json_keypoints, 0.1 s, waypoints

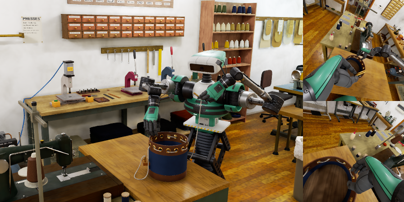R 614 -20 1108, -19 11 -98, 96 23 -16, 32, tips 15 23 124, 21 69 125, 4 70 125, -12 71 122, -27 73 110. L 463 153 1300, -25 -79 -56, -94 4 35, 0, tips 15 -37 125, 16 -56 126, 7 -45 63, -10 -43 56, -22 -41 51. Base. Camera 2010 835 1708, -81 -52 -25, -54 84 2
{"right": {"points": [637.4, -33.3, 1224.8, 589.6, -26.3, 1112.0, 639.2, -14.6, 1103.5], "thumb": [15.1, 23.1, 124.2], "index": [20.6, 69.3, 125.0], "middle": [4.0, 70.3, 125.3], "ring": [-12.0, 71.2, 121.7], "little": [-27.4, 73.1, 109.6]}, "left": {"points": [492.7, 248.0, 1366.8, 453.9, 153.6, 1303.1, 472.6, 152.7, 1296.1], "thumb": [14.9, -37.1, 124.7], "index": [16.0, -55.6, 126.2], "middle": [6.5, -44.9, 63.2], "ring": [-10.0, -42.6, 56.0], "little": [-21.7, -41.5, 51.3]}, "base": [0.0, 0.0, 0.000]}

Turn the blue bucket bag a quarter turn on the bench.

{"right": {"points": [643.3, -12.3, 1220.1, 600.7, -8.2, 1104.9, 652.0, 3.2, 1098.6], "thumb": [14.4, 22.5, 124.2], "index": [20.6, 70.5, 124.9], "middle": [4.0, 70.3, 125.0], "little": [-27.3, 73.0, 109.5]}, "left": {"points": [498.4, 264.4, 1324.7, 464.2, 179.2, 1246.8, 482.8, 180.9, 1239.4], "thumb": [16.5, -49.0, 120.7], "index": [18.1, -43.4, 122.0], "middle": [6.5, -44.8, 63.0], "ring": [-9.5, -41.4, 56.7], "little": [-21.1, -40.7, 52.1]}, "base": [0.1, 0.0, 0.000]}
